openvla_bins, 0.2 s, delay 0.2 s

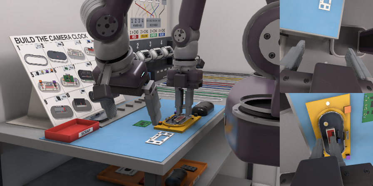R 131 52 1055, 0 98 21, -89 -9 44, 18. L -14 43 732, 22 76 61, 89 10 -44, 94. Base. Camera 1089, 0 -98 -20

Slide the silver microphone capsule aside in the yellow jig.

124 131 124 128 128 128 48 128 128 128 128 128 128 255 128 128 128
